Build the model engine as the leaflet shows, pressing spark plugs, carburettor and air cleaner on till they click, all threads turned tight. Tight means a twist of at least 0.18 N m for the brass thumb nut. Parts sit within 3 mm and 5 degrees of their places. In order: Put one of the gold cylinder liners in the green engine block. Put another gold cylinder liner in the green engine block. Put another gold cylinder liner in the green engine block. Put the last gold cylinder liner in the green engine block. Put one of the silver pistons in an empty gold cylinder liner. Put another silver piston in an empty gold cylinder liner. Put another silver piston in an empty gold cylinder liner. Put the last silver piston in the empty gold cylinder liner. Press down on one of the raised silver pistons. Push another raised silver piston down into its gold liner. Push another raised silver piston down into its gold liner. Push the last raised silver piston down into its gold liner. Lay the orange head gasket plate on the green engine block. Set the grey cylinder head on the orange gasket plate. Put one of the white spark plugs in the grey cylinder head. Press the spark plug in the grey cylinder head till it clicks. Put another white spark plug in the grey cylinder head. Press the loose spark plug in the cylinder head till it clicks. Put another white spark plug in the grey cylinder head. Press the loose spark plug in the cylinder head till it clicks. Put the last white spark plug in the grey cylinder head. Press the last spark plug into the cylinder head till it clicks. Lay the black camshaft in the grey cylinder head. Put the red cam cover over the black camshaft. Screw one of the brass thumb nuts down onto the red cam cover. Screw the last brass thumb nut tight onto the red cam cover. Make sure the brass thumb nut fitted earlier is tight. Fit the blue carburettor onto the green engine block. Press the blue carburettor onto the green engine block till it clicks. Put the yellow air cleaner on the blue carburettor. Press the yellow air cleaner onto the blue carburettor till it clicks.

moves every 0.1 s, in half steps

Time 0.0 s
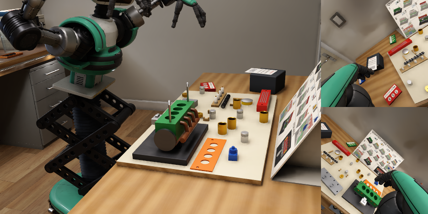C520 R476523512499600500597500475096t515488623i521606624m504606625r487607622l472604602e392531523 L526544615500600499403501524096t515512623i521394624m504394625r487393622l472396602e509517705

hold
hold
R500504500
R501510498504502498500
R503518497507502498500e499518494
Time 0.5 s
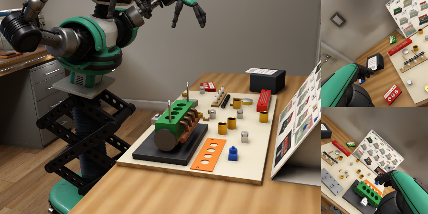C520 R477524512500600502596500474096t515488623i521606624m504606625r487607622l472604602e392533522 L526544615500600499403501524096t515512623i521394624m504394625r487393622l472396602e509517705

R507524498508502499500
R512528502510502498500
R516532506510502498500
R523536514510500498500e513536487
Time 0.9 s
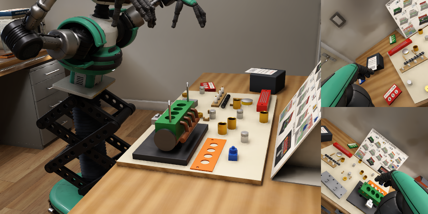C520 R480531513502600509596501473096t515488623i521606624m504606625r487607622l472604602e393538521 L526544615500600499403501524096t515512623i521394624m504394625r487393622l472396602e509517705

R529536522511498499500e524540484
R538534529511496499500e533538483
R543532539508494499500e537532484
R547528550506492499500e540526486
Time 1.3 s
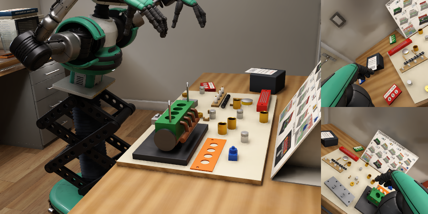C520 R487538519502599516597502475096t515488623i521606624m504606625r487607622l472604602e400546517 L526544615500600499403501524096t515512623i521394624m504394625r487393622l472396602e509517705

R549522557503490500500e544518487
R548516564500490500500e547512490
R545510568497490500500e548502493 Le497496500
R542506571494490501500e545492496 Le498498499
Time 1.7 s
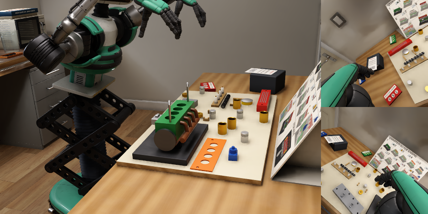C520 R498542534501599515599502484096t515488623i521606624m504606625r487607622l472604602e410549515 L526544615500600499403501524096t515512623i521394624m504394625r487393622l472396602e509516705

R538502570490490499500e544486497 Le500504500
R531500565490492499500e541484501
R524500559490494499500e534480503 Le499500502
R519498552490494499500e525474505
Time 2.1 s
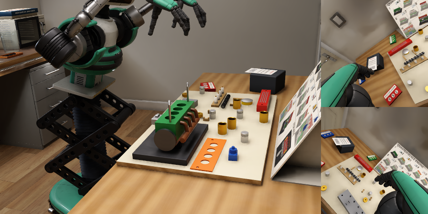C520 R505542548500600508599501490096t515488623i521606624m504606625r487607622l472604602e419545515 L526544615500600499403501524096t515512623i521394624m504394625r487393622l472396602e509516705

R514498543490496499500e520478504
R510498535490496499500e517480504
R505500525492498501500e513486503
R503500515494498501500e507486504
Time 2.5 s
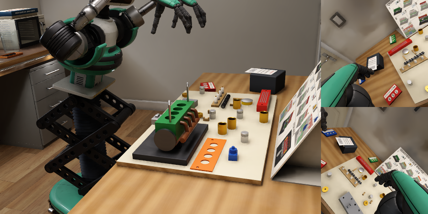C520 R507542554499600501600501492096t515488623i521606624m504606625r487607622l472604602e424540516 L526544615500600499403501524096t515512623i521394624m504394625r487393622l472396602e509517705

R502500507e500496500
R500498503
hold
hold
B500499500
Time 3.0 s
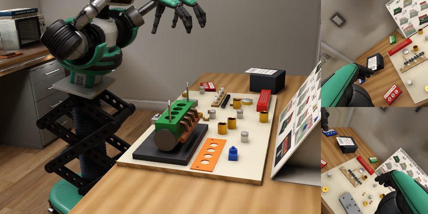C520 R507542555500600500600500492096t515488623i521606624m504606625r487607622l472604602e424539516 L526544615500600499403501524096t515512623i521394624m504394625r487393622l472396602e509517705

B502494499
B504485498
B506476497
B507468496
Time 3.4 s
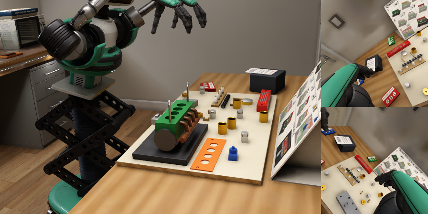C520 R507542549500600500600500492096t515488623i521606624m504606625r487607622l472604602e423539510 L526544610500600499403501525096t515512623i521394624m504394625r487393622l472396602e509517699

B509461494
B511454493
L498498499 B513448493
B514443492
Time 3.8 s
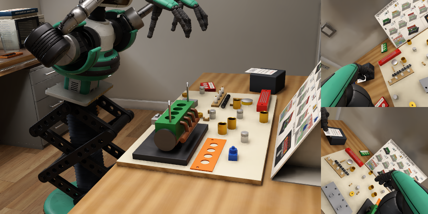C520 R504542527500600500599500490096t515488623i521606624m504606625r487607622l472604602e420539489 L524544587500600499404501527096t515512623i521394624m504394625r487393622l472396602e509517676

B514439491
B515436491
B516434491
B516433491
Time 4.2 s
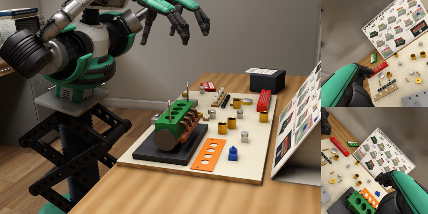C520 R500542495500600500599500487096t515488623i521606624m504606625r487607622l472604602e415539461 L522544555500600499404501530096t515512623i521394624m504394625r487393622l472396602e509517645

B515433491
B515434491
B515436491
B515440491
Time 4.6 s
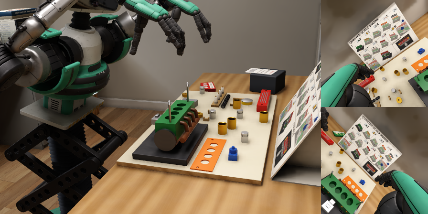C520 R495542463500600500599500484096t515488623i521606624m504606625r487607622l472604602e409540431 L518544522500600499405501532096t515512623i521394624m504394625r487393622l472396602e508517613

B513445492
B512450493
B510456494
B509463495
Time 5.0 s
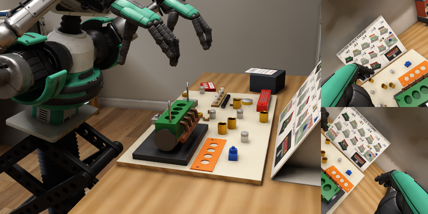C520 R490542438500600500598500482096t515488623i521606624m504606625r487607622l472604602e404540408 L515544496500600500406500534096t515512623i521394624m504394625r487393622l472396602e507517587

B507471496
B505480497
B503488498
hold
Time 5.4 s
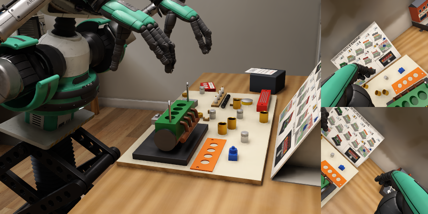C520 R488542427500600501598500481096t515488623i521606624m504606625r487607622l472604602e401540398 L513544485500600500406500535096t515512623i521394624m504394625r487393622l472396602e506517577

hold
hold
hold
hold
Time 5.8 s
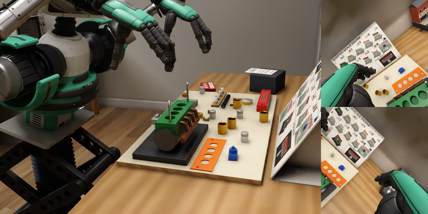C520 R488542428500600500598500481096t515488623i521606624m504606625r487607622l472604602e401540398 L513544486500600499406501535096t515512623i521394624m504394625r487393622l472396602e506517577

hold
hold
hold
hold
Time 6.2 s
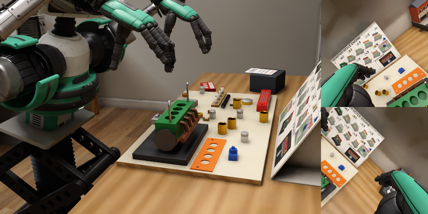C520 R488542427500600500598500481096t515488623i521606624m504606625r487607622l472604602e401540398 L513544486500600499406501535096t515512623i521394624m504394625r487393622l472396602e506517577

Lr500504501
Li501500500m501500500r500524499l501512505
Li502500500m502500500r501558481l504543504
Lr502561455l507563481
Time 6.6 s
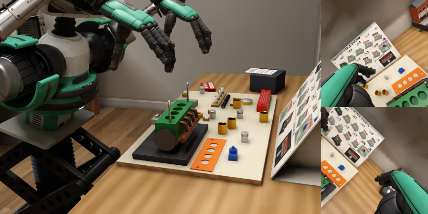C520 R488542427500600500598500481096t515488623i521606624m504606625r487607622l472604602e401540398 L513544486500600499406501535096t515512623i522395624m505394625r487420620l473410608e506517577

Li502500500r503540449l506551455
Ll503524457
hold
Ll500500494
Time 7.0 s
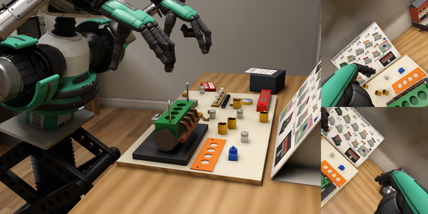C520 R488542427500600500598500481096t515488623i521606624m504606625r487607622l472604602e401540398 L513544486500600499406501535096t515512623i524395624m506394625r490460570l478461564e506517577

R497504495500498500500 L506504502t500497501i500507501m500504500r500500496l500500496
R487514471500492500500 L525520511500502500500t500491501i500512501m500509500
R478528448500484500500 L546538520500504500500t500489501i500514501m500512500
R471538426500476500500 L564552527500506500500t500489500i500512500m500512500
